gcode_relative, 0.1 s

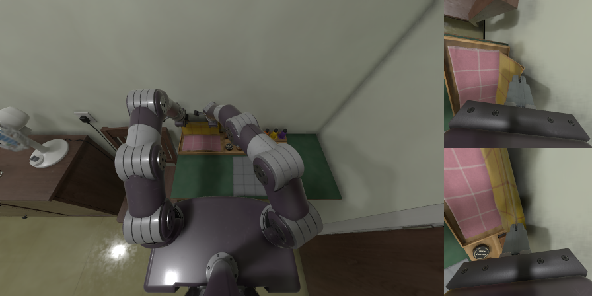R 630 50 156, 47 0 -88, 88 0 47, 2. L 633 228 154, 47 0 -89, 89 0 47, 2. Base. Head 0 58. Camera 13 2 849, 53 0 -85, 0 -100 0

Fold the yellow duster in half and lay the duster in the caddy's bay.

T1 G91 G1 X0.9 Y-0.1 Z-4.7 A0.0 B-0.2 C-0.2 S3.1
T2 G91 G1 X1.1 Y0.2 Z-4.5 A0.0 B0.0 C0.0 S3.1
